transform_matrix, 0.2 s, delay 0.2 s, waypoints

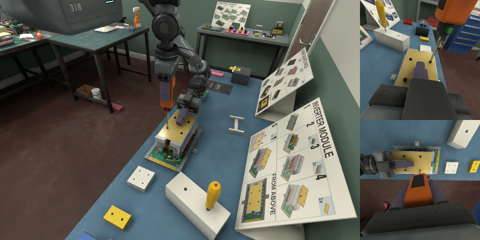R 340 -17 258, 0 -1 -100, 20 -98 1, 46. L 373 24 111, 0 -95 -30, -100 0 -1, 0. Base. Camera 579 -473 584, -29 70 -65, 91 41 4
right matrix: 0.980 0.201 -0.001 0.340 0.201 -0.980 -0.008 -0.017 -0.003 0.008 -1.000 0.258; gripper: 0.046
left matrix: -0.007 -1.000 0.001 0.373 -0.301 0.001 -0.954 0.024 0.954 -0.007 -0.301 0.111; gripper: 0.000
base: 0.000 0.000 0.000

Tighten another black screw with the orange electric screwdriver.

right matrix: 0.979 0.205 -0.001 0.340 0.205 -0.979 -0.009 -0.017 -0.003 0.008 -1.000 0.255; gripper: 0.037
left matrix: 0.002 -1.000 0.008 0.371 -0.315 -0.008 -0.949 0.025 0.949 0.000 -0.315 0.108
